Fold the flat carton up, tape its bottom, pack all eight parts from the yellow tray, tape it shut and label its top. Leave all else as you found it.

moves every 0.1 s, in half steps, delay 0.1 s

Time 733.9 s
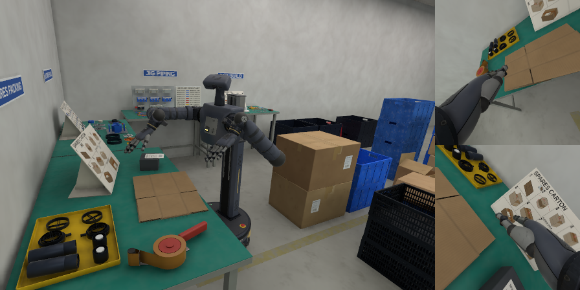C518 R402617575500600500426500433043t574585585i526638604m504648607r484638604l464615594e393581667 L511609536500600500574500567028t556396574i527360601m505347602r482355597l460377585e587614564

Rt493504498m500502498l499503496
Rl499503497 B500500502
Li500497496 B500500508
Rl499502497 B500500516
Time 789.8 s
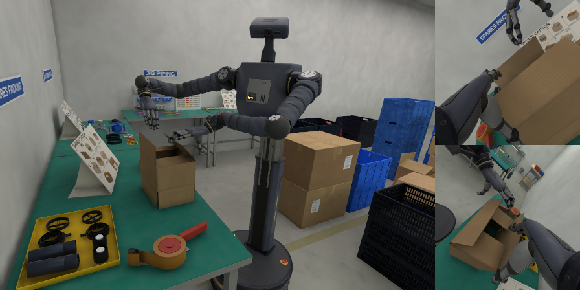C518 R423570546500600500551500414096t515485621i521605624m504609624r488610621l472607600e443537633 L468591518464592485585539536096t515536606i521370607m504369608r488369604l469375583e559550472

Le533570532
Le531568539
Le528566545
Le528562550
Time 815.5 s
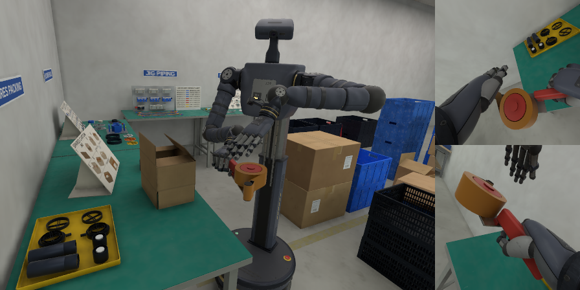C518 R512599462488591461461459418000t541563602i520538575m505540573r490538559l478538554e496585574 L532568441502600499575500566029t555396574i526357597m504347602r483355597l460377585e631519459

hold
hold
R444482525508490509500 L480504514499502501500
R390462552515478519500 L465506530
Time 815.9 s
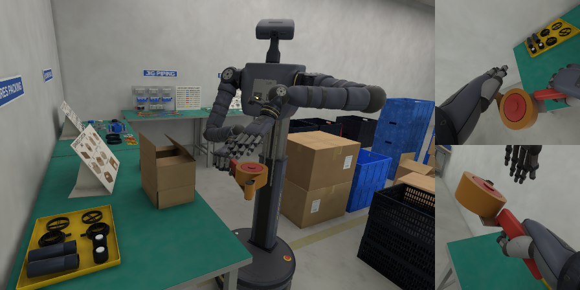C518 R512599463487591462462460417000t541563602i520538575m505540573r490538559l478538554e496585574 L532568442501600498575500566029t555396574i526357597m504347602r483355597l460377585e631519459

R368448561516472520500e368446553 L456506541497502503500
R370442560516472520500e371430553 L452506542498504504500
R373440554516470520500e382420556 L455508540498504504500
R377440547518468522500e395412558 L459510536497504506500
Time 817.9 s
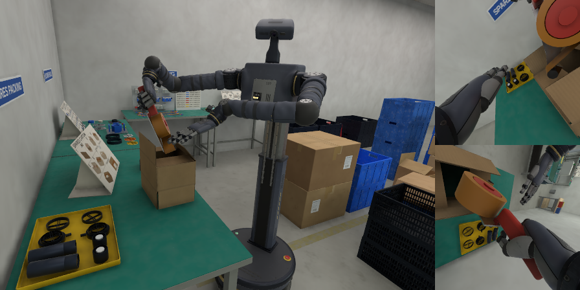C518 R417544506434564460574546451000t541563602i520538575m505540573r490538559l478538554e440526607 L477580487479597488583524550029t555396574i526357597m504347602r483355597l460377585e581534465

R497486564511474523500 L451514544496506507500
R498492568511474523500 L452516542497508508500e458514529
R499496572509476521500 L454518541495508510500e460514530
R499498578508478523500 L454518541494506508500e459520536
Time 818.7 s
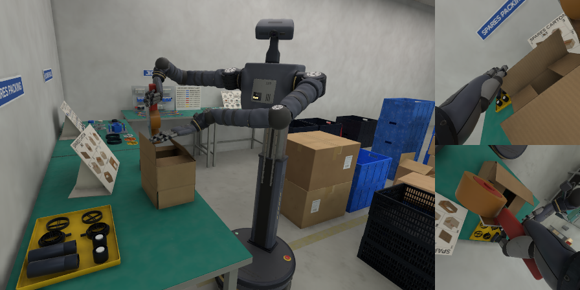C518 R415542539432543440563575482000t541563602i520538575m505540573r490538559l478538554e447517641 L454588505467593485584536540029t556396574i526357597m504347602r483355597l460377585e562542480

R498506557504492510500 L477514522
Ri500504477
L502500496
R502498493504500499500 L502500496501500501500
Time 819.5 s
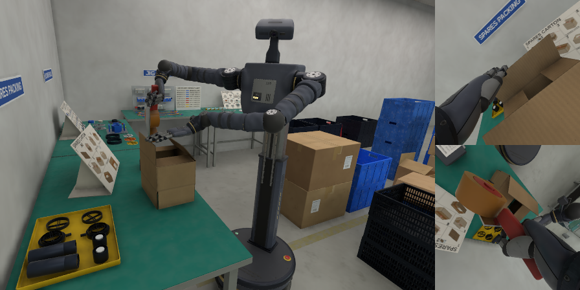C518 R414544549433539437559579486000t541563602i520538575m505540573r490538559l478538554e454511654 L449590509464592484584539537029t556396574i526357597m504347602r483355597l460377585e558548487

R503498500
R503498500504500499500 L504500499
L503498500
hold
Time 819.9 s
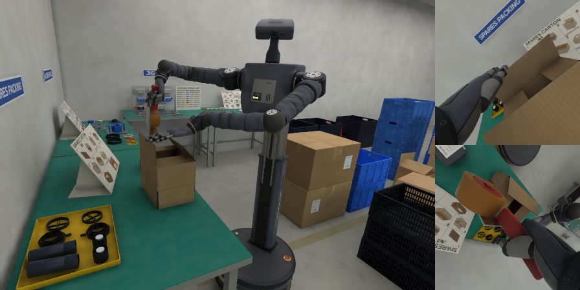C518 R414544549433540438560579487000t541563602i520538575m505540573r490538559l478538554e454511654 L449590509464592484584539537029t556396574i526357597m504347602r483355597l460377585e558548486

L501498501
hold
L510508505502500496500
L524526513505500490500
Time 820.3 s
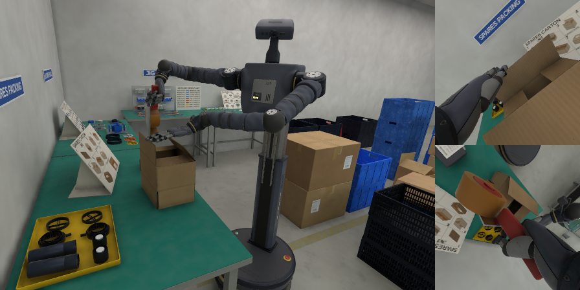C518 R414544549433540438560579487000t541563602i520538575m505540573r490538559l478538554e454511654 L449590509465592484584539537029t556396574i526357597m504347602r483355597l460377585e558548486

L540530522508498485500
L553518530509498478500
L558522533512500472500i501502503r500503504e505494490
L556532530512500469500i501503504m500502503r500504505
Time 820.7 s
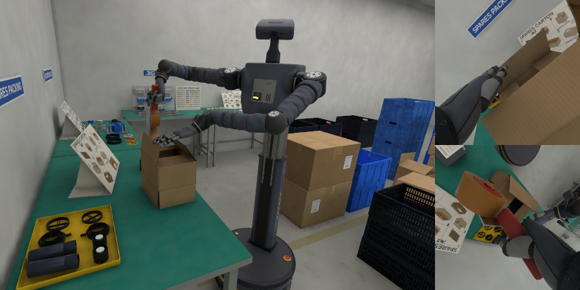C518 R414543549433540437560579487000t541563602i520538575m505540573r490538559l478538554e454511654 L458593515475596489588528540034t556396574i526352591m504343597r482351592l460377585e560549486

R499500499503500500500 L549540525514500468500i501504506r500504506
L539548521515500469500i501506508
L520548509508500485500i501506508m500506507r500506508
L500556497496500507500t499501502i501507509m500506508r500507509e518542513
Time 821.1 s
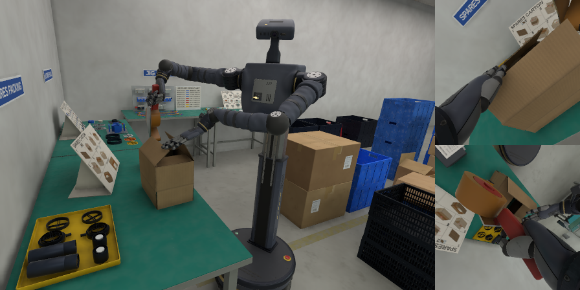C518 R415543549433540437559579487000t541563602i520538575m505540573r490538559l478538554e454511654 L467597521486599495590514541032t554394572i527353592m504343597r482351592l460377585e561549484

L488566487487500521500t500501503i501508509m500507508r500506507e528562523
Rm503501480 L479556484484500529500t500501503i500507508m500503504r500505505
L488552481487508524500t503503504r500504504
L506548478494518508500i499506506r500504503l500499499
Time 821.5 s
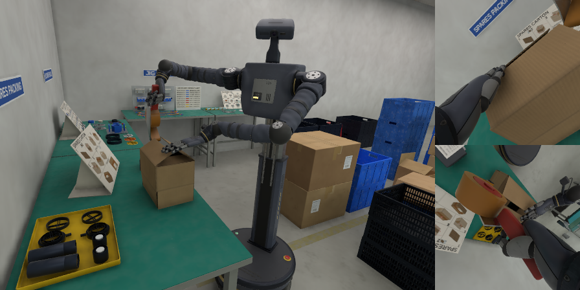C518 R414544549433540437559579487000t541563602i520538575m505540573r490538559l478538554e454510654 L463605519465592485584538538027t553394573i527357597m504348604r482357599l460378586e566560488

L516542474500526500500t503503503
L521542472503528497500t503502502m500500499l499500499
L521542469502526496500r500503502l499500499
L522542468500524497500t502501501i497505506m500499498r500502503l500501500
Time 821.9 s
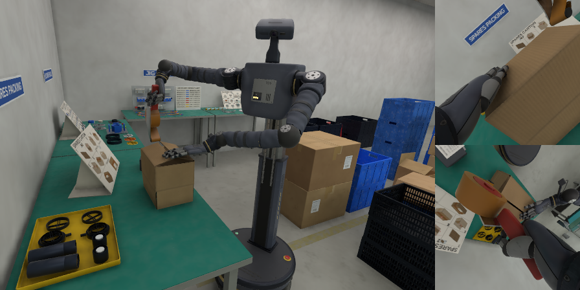C518 R414544549433540437560579487000t541563602i520538575m505540573r490538559l478538554e454510654 L466612514458590490588543521029t557397575i529357597m504349604r483358600l460377585e574561484

L519536474500518497500t500501501m500499499r500502503l500500501
L510526482502508496500i497504505r500502503
Lt499501502i497504504m500499499r499501501e496490493
Lt500501502r499501501l500500499
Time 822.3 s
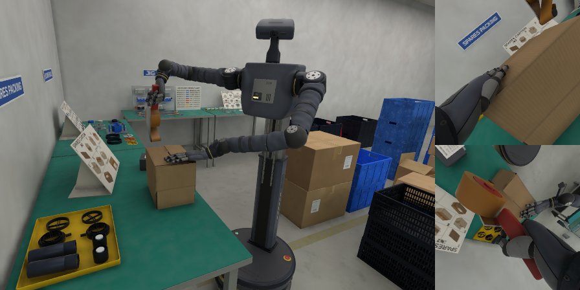C518 R414543549433540437559579487000t541563602i520538575m505540573r490538559l478538554e454510654 L468616511456590494589544510030t557397574i528358598m504347602r483357599l460376585e579561480

Lt499501501r499501501
Li497503503r499501501
Li497503503l500499499
R503498500 L506512495t503502502r499501501 B501500500
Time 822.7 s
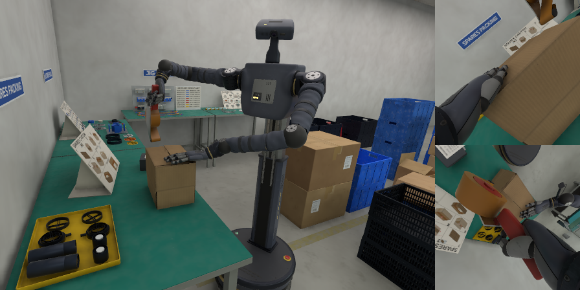C518 R414544549433540437560579487000t541563602i520538575m505540573r490538559l478538554e454511654 L468616511457590495589544510030t556397574i527358598m504346601r483356598l460378587e579560479

R505498506 L508512500t504502502r499501501l500498498 B504500500
R508500512 L511512506t503502502i497503503l500498498 B507500501
R510500510 L513512507t499501502 B509500503
R510500507 L511512506i498502502 B509500504
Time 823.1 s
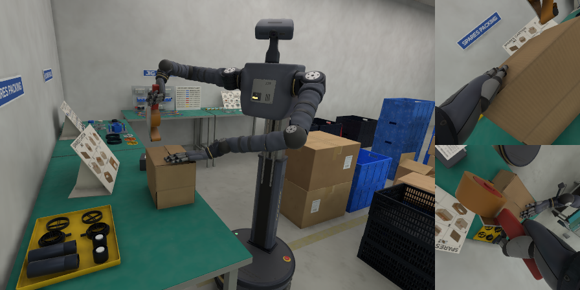C518 R414543550433540438559579487000t541563602i520538575m505540573r490538559l478538554e455510655 L468616512457590495589544510029t556396574i526357598m504346601r482356598l460376584e578561478

R506500503 L508512500t499501502r500501501 B506500504
L507512496l500501500
R503498503 L504510496t498501503
R503496509 L501510499m500501501l500501501
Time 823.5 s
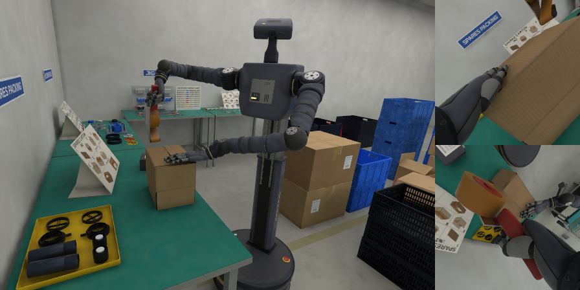C518 R414544547433540437560579487000t541563602i520538575m505540573r490538559l478538554e454509653 L468616510457590495589543511030t556396574i526357597m504346601r482356597l460377584e579561476

R500498508 L500512500r500501502
R498500504503502500500 Lt498500502
L500512497500500494500t498500502i500502503m500501502
Lt500501502r501501501
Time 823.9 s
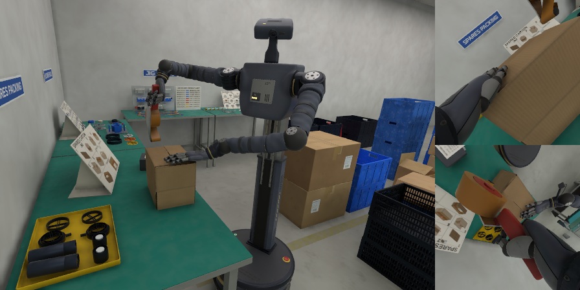C518 R414543549433540438559579487000t541563602i520538575m505540573r490538559l478538554e455508654 L468616511457590495589543511029t554396575i525357597m504346601r482355597l460377585e578562477

L500510497499500496500i501503503r501500501
R499498499 L501510499i501502503
R500498497 Li502502503m501502502r501501501
R500500500 L500500500500500500500t501501502r501502502
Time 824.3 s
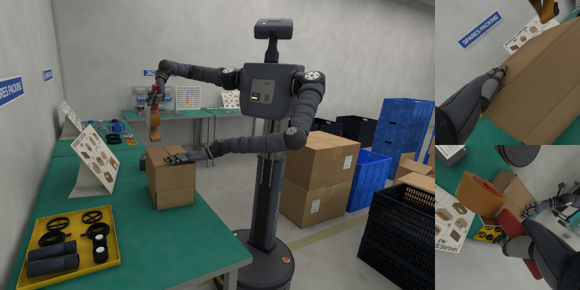C518 R414543549432540438559579486000t541563602i520538575m505540573r490538559l478538554e455508654 L468616511457590495589543511030t554396575i525356597m504346601r482354597l460377585e578562476

Re501506501 Li502502502
Re500514500 L500506500t501501501i502503503
Re499518499 Li502502502m501501501
Re499518499 Lt501500500i502503503
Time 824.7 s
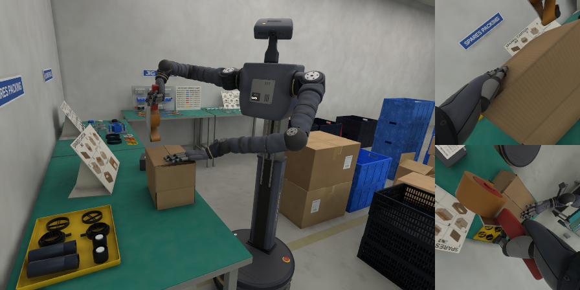C518 R414543550432540438559579486000t541563602i520538575m505540573r490538559l478538554e455508655 L468615511455589495589545512030t555397576i526357598m504347602r483356598l460377585e579562476

Re499518499 Lt501500499i502502501
Re499518499 Lt502500499r501500500
Re499518499 Lt501500499i502501500r500499500
Re499518499 Li502501500
Re499518499 Lt499499499i502501500
Re499518499 Li502501499m500499500
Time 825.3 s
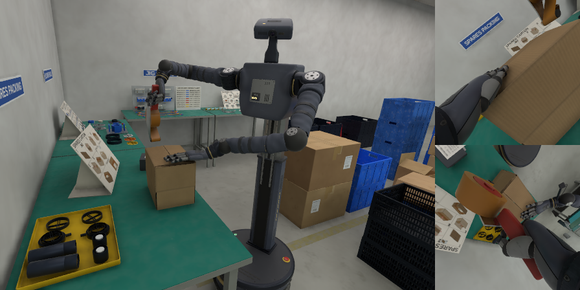C518 R414544550432540438559579486000t541563602i520538575m505540573r490538559l478538554e455508655 L468615511455589495589545512030t557397575i527357598m505347602r483355598l460377585e579562477

Re499518499 Li502500498r500500499
Re499518499 Li502499497
Re499518499 Li502499496r499499499
Re499518499 Li502498496m500499499r499500500
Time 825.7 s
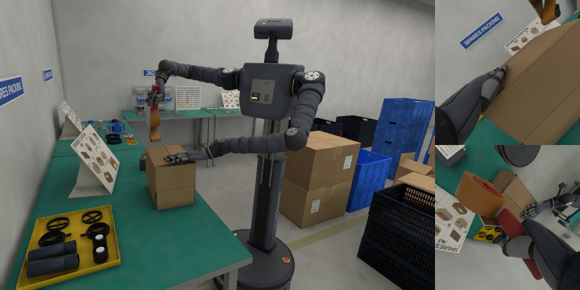C518 R414544550432540438559579486000t541563602i520538575m505540573r490538559l478538554e455508655 L468615511455589495589545512030t556396574i527355596m505346602r483355597l460377585e579562477

Re499518499 Li502498495
Re499520499 Li501498495r500500499
Re499520499 Lt500501502i499502503m499501501r500502502
Re499520499 Li498505508
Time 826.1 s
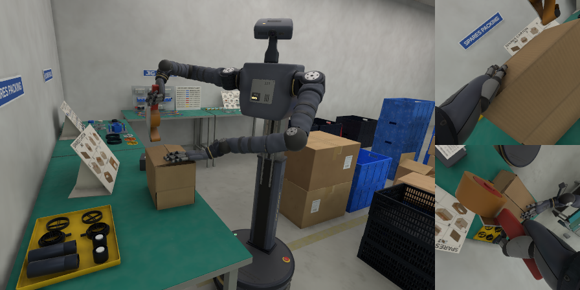C518 R414544550432540438559579486000t541563602i520538575m505540573r490538559l478538554e455508655 L468615511456589495589545511032t556395573i529353590m505344600r482354595l460376584e579562477

Re499520499 Li498503506m500501500l501502502
Re499520499 Lt501502502i499501502m500501500r501502503
Re499520499 Li499502502m500502502r501502503
Re499520499 Lt500502502i499502503m500501502l501502502
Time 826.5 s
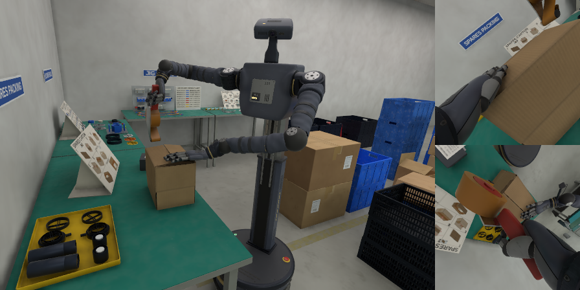C518 R414544550432540438559579486000t541563602i520538575m505540573r490538559l478538554e455508655 L468615511455589495589545511031t556396574i527355595m504346600r482354597l460377585e579562476

Re499520499 Lt500501502i499502503
Re499520499 Lt499501502i499503503l501501502
Re499520499 Li499502502
Re499520499 Li499503503
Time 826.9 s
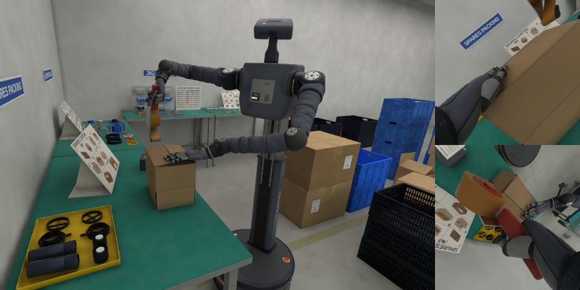C518 R414544550432540438559579486000t541563602i520538575m505540573r490538559l478538554e455508655 L468615511455589495589545511030t555396574i527356596m504346602r482355598l460377585e579562476

Re499520499 Lt502502502
Re499520499 Lt503502502m501500500
Re499520499 Li499502503m500501500r501501501
Re499520499
Re499520499 Lt500501502l501500500
Re499520499 Lm500501502
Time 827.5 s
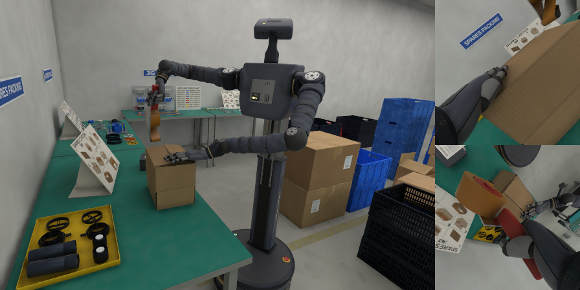C518 R414544550432540438559579486000t541563602i520538575m505540573r490538559l478538554e455508655 L468615511455589495589545511030t556397575i527356596m504347601r482355598l460378586e579562476

Re499520499 Lt499500501m500500501
hold
Li499503503
hold
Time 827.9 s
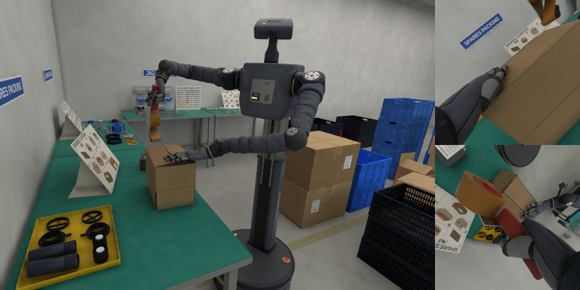C518 R414544550432540438559579486000t541563602i520538575m505540573r490538559l478538554e455508655 L468615511455589495589545511030t556396575i527356596m504346602r482355597l460377585e579562476

R506516503500504497500 L501512499
R515542508497510497500 L503518500
R521556511494512497500 L503522500t500501501
R522558509494514497500 L501524499i499503504
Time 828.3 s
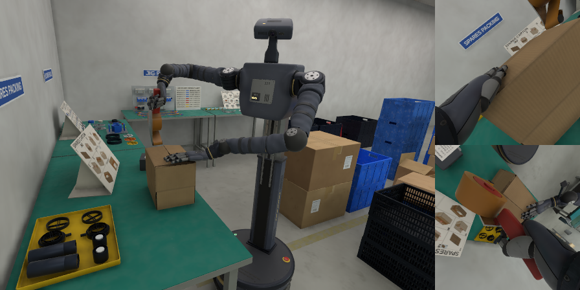C518 R416550551430539440559578481000t541563602i520538575m505540573r490538559l478538554e456507656 L468616511455589495589545511029t555396574i527356596m504346601r482355597l460377585e579563477

R521552499496510496500 L501522499
R520544484499506496500
R515528478497504497500 Lt500501502r501502502
R508512482493504496500 Lt500501503m501502501
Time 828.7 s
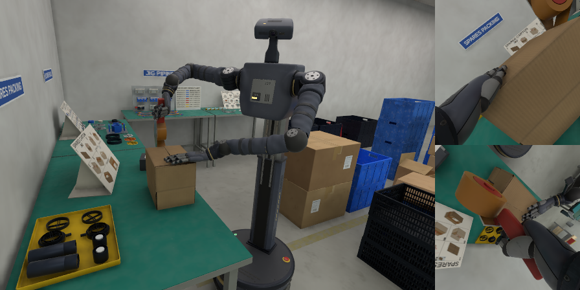C518 R421560549427538443560576473000t541563602i520538575m505540573r490538559l478538554e457506656 L468617511455589495588546511029t554395574i527356597m504346601r482355597l461377585e579564478

R505502487492504494500 Lt501502503l499500500
R505500487490504493500 Lt502502502m501502502
R506500486493502493500 Lt501502502i500503503m501501501
R505498487 Lt503502502
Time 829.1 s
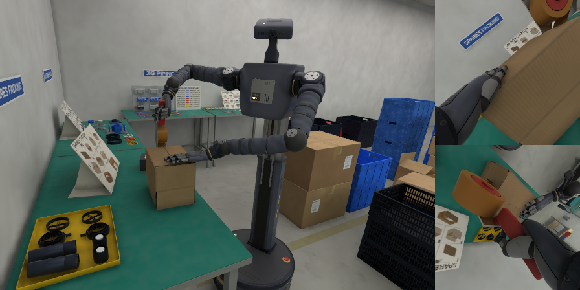C518 R422561548426536443561573467000t541563602i520538575m505540573r490538559l478538554e456507655 L468617511455589495588546512029t554395574i526356597m504346601r482355597l460377585e579564478

R505488487 Li501503502m500501502
R506474486497502497500 Ll500500499
R506466483497502497500
R505466482499502496500 Lt503502501i500504504m500502503l501500500
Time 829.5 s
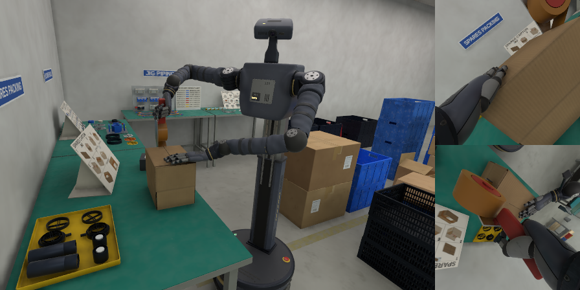C518 R422559547426537443560574469000t541563602i520538575m505540573r490538559l478538554e455508655 L468617511455589495588546512029t555396575i526357596m504346601r482355597l460377585e579564478

R505464482499502496500i501504478 Lr501502503l500500501
R505466485497502497500 Lm500502502l500500501
R505476487 Lt504502502m500504504r501503503
R505486490 Li500503504m500503503r501502502
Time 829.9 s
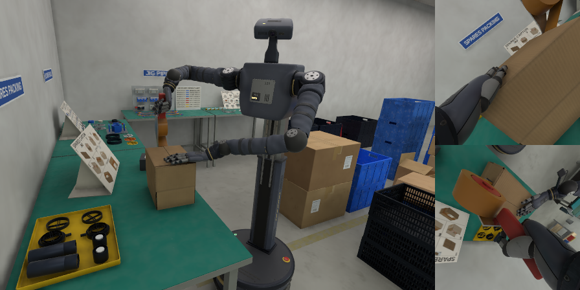C518 R423552545426538445559575472000t541563602i520538575m505540573r490538559l478538554e454509653 L468617511455589495588546512029t555396574i527357597m505346601r483355597l460377585e579564478

Lr501503502l500500499
Rm502501480 Lt503502501l500501500
Li500502503r501503503
R505492487497504497500 Lr501503504
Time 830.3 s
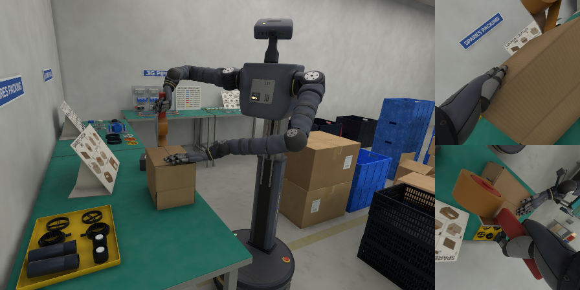C518 R423551544426538445559576472000t541563602i520538575m505540573r490538559l478538554e453509653 L468617511455589495588546512030t555396574i527357597m505346602r483355597l460377585e579564478

R508486482501504499500 Lr500503504
R514486471510502502500 Li500502502m499503503
R518488455517500506500 Lr500503503
R520492448521498511500 Lr500502503
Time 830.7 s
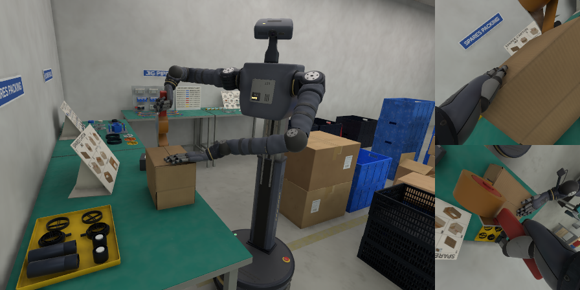C518 R425549541424539448556580478000t541563602i520538575m505540573r490538559l478538554e450513648 L468617511454589495588546511030t555396574i527357597m505347602r483355597l460378585e579564478

R520498448522500509500i500504478
R518504452521500508500
R520510454520500509500e473526413 Lr500502502
R520510457514500509500 Lr500503503
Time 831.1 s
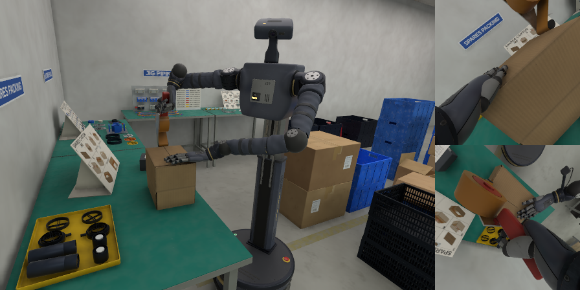C518 R430550530422541453550586493000t541563602i520538575m505540573r490538559l478538554e441522628 L468617511454589495588546511030t556396574i527356597m505346601r483355597l460378585e579564478

R518508458
R518508458503500503500 Lr499503503
R518508452
R521510447504500502500t493511494 Lm499503504
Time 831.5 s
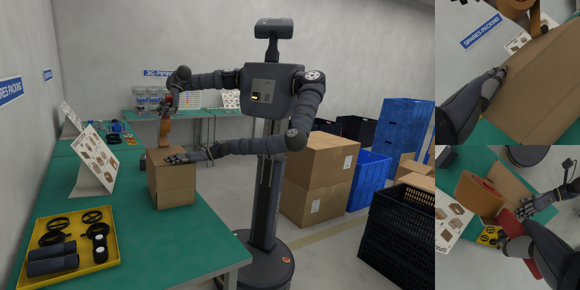C518 R434551521420540455546589497000t541563602i520538575m505540573r490538559l478538554e438526613 L468617511455589495588546511030t556396575i527356597m505346601r483355597l460378585e579563478

R523510443504502502500
R523510440503502503500
R523510440501500501500 Lt503501500
R517508459500500500500 Lm498503503
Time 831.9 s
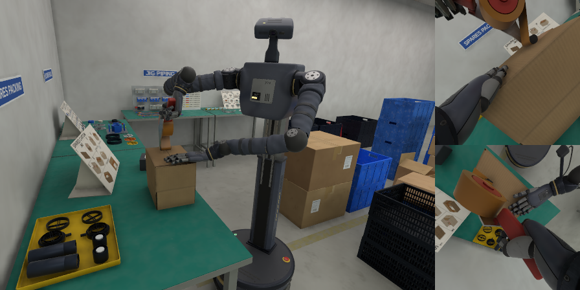C518 R440553508419540457544590501000t541563602i520538575m505540573r490538559l478538554e438529596 L468617511455589495588546511030t556396575i527356597m505346602r482355597l460378585e579563478

R505504485 Lt502501500
Lm499503503
Lt501501501i500503503
hold
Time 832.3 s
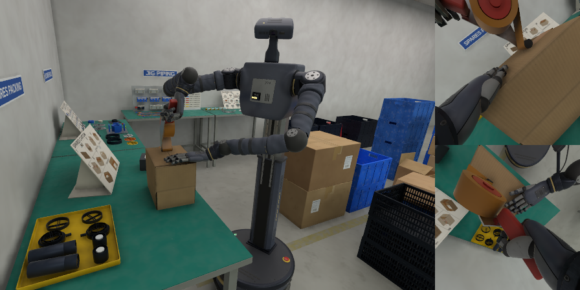C518 R442553505419541458544590502000t541563602i520538575m505540573r490538559l478538554e439530589 L468617511455589495588546511030t556396574i527356597m504346601r482355597l460378585e579563478

L501506499500500497500m499504504
L503488500t501501501
Rm503501480 L528478509500504494500
L567476522499512487500t499499500i500499500m500501501r501500500l500499500e527462455
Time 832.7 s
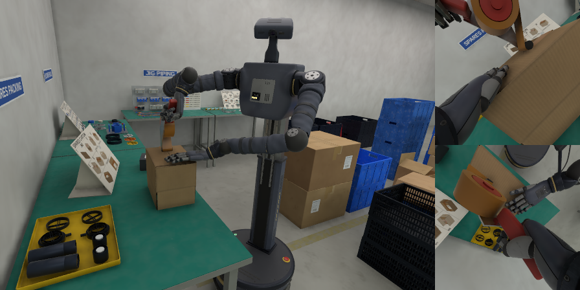C518 R441553505419541458544590502000t541563602i520538575m505540573r490538559l478538554e439530589 L469615511455589496589545511028t557397575i527359599m503349605r482357600l460378585e580563477

R500502500 L591478530499516482500t498499499i500498498m501498498r500498498e531450449
L592480531501518480500i500498498m501497497e532450456
L563492523500512483500i500500499e515460472
L524512508500504486500i500501500r500499499l500500499
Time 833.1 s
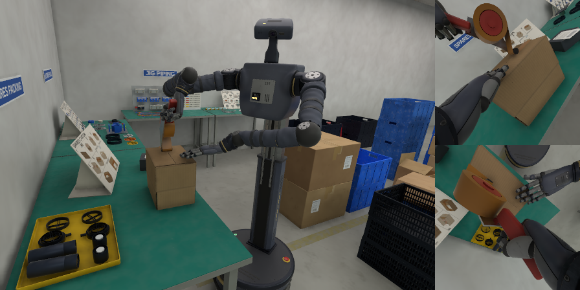C518 R441553505419541458544590502000t541563602i520538575m505540573r490538559l478538554e439530589 L488611518466594500594534500029t557397574i527358599m504348603r482356598l460377585e587554468

L500522500500502486500
L493524498502502487500i500497496l500501500
L497522500503500489500t501500500i501498497l500500501
Lt501500500
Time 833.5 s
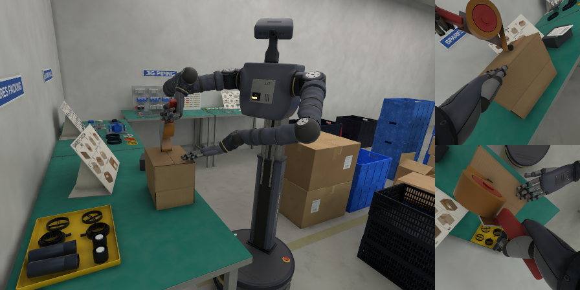C518 R441553505419540458544590502000t541563602i520538575m505540573r490538559l478538554e439530589 L489613518472596501596528499031t555396574i525356596m503344599r482354596l460377585e585551466

L499516501i502503503
L497516500t499500500i502501500m501503504
L499516501499500490500t501500500i502504503m502504505r501503503
R508508476500500500500 Lt499500500i503502500r501503504
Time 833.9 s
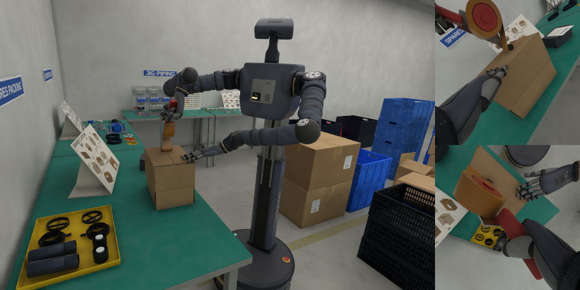C518 R442553505419540457544590502000t541563602i520538575m505540573r490538559l478538554e439530589 L489614518472596502596528499032t556396574i525355596m504343598r482353595l460377585e585551467

R521512444506500503500 Li503504503m502505507r501504505
R529514423507500504500 Lt499500500i503503501m502506507
R532514417506500503500 Li503504503m502508509r501505506
R533514422506502503500 L500514500i502505504
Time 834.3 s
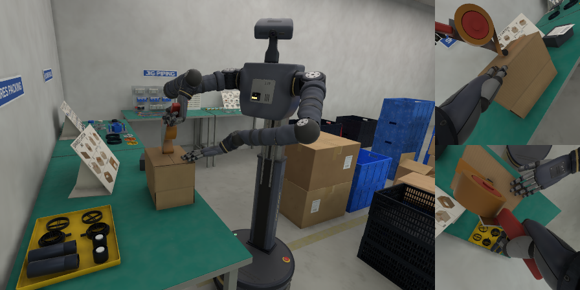C518 R446555495418541459542591507000t541563602i520538575m505540573r490538559l478538554e442531576 L489614518472596501596528500032t555396574i527355594m504343598r482353595l460377585e585551467

R532514426505502506500 Li502504503r500505505
R532514426504500504500 Li501502502m500508510
R532516423506500503500 Li501502503m500509510r500505505
R532516423506500503500 Lm501508509r500505506
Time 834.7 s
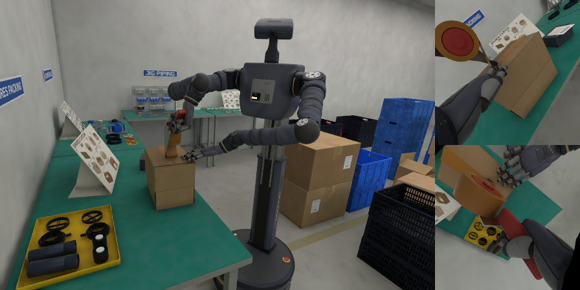C518 R455558476416541464538591514000t541563602i520538575m505540573r490538559l478538554e452530557 L489613518472596500596528500031t555396574i528357594m504344599r483354596l460377585e585551467

R532516423504498504500
R530518424505498506500 Li500502503m501509509r500506506
R529516426506500503500 Li500503504m501509510
R527518436508500503500i501504478 Lm501511511r500506506
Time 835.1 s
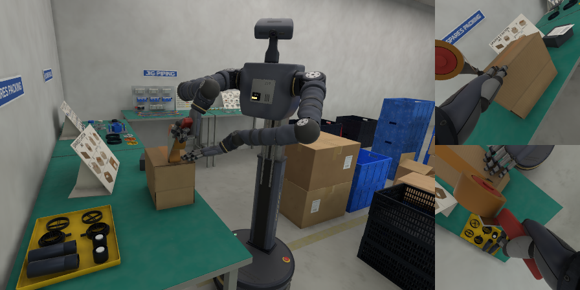C518 R462561459415540467534591522000t541563602i520538575m505540573r490538559l478538554e466528540 L489613518472596500596528499031t555396574i527357595m504345599r482355596l460377585e585551467

R526522448514500506500e576482450 Li500503504r500506507
R520526460513500507500e573478458 Li500503504m501511511r500505506
R514522468513500507500 L501518501i500503504m501511511r500506507
R508526482513498505500 Li499503504r500505506
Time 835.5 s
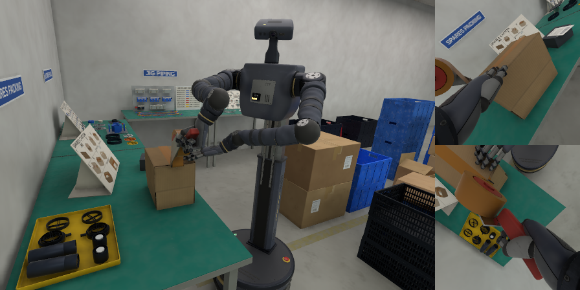C518 R467566448412539471530590530000t541563602i520538575m505540573r490538559l478538554e484524528 L489613518472596501596528499030t555396574i528357597m505346601r483355598l460377585e585551466

R503538497510498502500 Li499503505m500511511
R494528505510498502500 Li500503504m501511512
R490512510514494503500 Li500502503m501512512r500504504
R494512508513494505500 Li500503503
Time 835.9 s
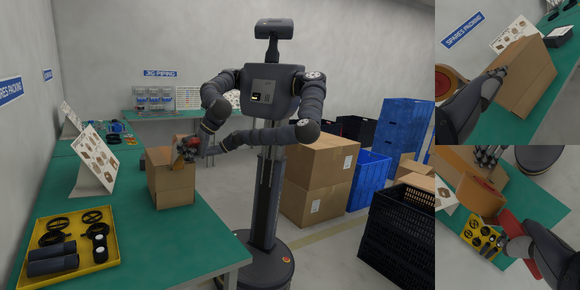C518 R468573447412538473527589537000t541563602i520538575m505540573r490538559l478538554e493526524 L489613518471596501596529499030t555396574i527357598m504346601r482356598l460377585e585551467

R496522507 Li500501502r500504504
R494526505 Li499501501
R493526507 Li499502502
R496528507
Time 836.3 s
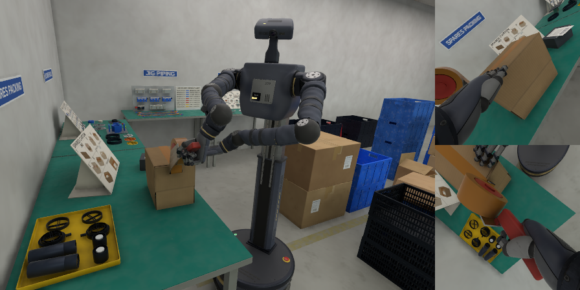C518 R468577447412537472525589538000t541563602i520538575m505540573r490538559l478538554e495528524 L489613518471596501596529499030t555396574i527357598m504346601r482355598l460377585e585551467

R496528507 Lm501512512
R491512514501498499500 Li499501501
R487486524493498493500m504502480 Li499501500r500504504
R481470532486500491500
